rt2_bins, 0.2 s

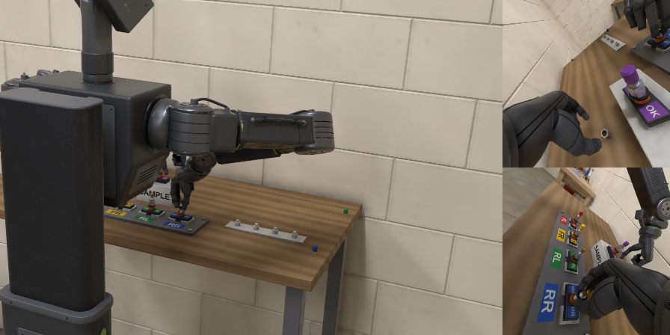R 380 -34 915, 0 0 -100, 50 86 0, 13, tips 13 25 104, 20 50 105, 5 50 105, -8 35 50, -18 34 45. L 589 98 923, 0 0 -100, -25 97 0, 22, tips 13 -15 105, 13 -62 105, 6 -37 62, -8 -33 55, -18 -33 50. Base. Camera -1072 -769 1567, 89 33 -31, 36 -93 5

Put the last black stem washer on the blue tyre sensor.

0 128 128 122 128 128 128 255 128 125 129 128 128 128 127 129 129 128 128 128 128 128 128 128 128 128 128 128 128 195 128 125 127 128 129 127 128 128 128 128 127 127 128 128 128 128 128 128
